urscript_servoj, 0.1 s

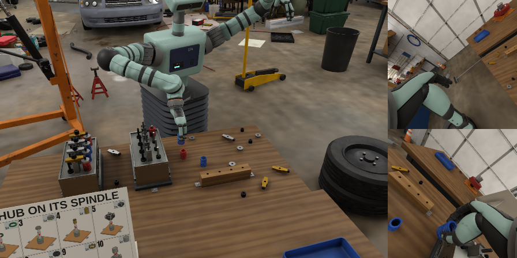R joints 100 79 -97 105 -138 73 -116, 575 -323 177, 1 1 -100, 91 -41 0, 20, tips 13 23 104, 18 54 106, 4 56 105. L joints 128 88 -66 92 142 -124 79, 458 317 536, 0 0 -100, -100 0 0, 81, tips 13 10 103, 18 -89 104, 3 -90 105. Torso joints 215. Base. Camera 1416 -851 834, -69 48 -53, 57 82 -1
servoj([1.7454, 1.3736, -1.6945, 1.8381, -2.4155, 1.2767, -2.0295]) # right
rq_move(193) # right
set_thumb([0.013, 0.023, 0.104]) # right
set_index([0.018, 0.054, 0.106]) # right
set_middle([0.004, 0.056, 0.105]) # right
servoj([2.2303, 1.5326, -1.1589, 1.6066, 2.4764, -2.1722, 1.3759]) # left
rq_move(0) # left
set_thumb([0.013, 0.010, 0.103]) # left
set_index([0.018, -0.089, 0.104]) # left
set_middle([0.003, -0.090, 0.105]) # left
set_torso([0.215])
set_base([0.000, 0.000, 0.0000])

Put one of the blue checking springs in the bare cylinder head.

servoj([1.7865, 1.4902, -1.7004, 1.8994, -2.4024, 1.3471, -2.0569]) # right
rq_move(240) # right
set_thumb([0.015, 0.036, 0.101]) # right
set_index([0.018, 0.046, 0.104]) # right
set_middle([0.003, 0.053, 0.104]) # right
servoj([2.2302, 1.5322, -1.1590, 1.6065, 2.4755, -2.1720, 1.3758]) # left
set_base([0.000, 0.000, -0.0004])
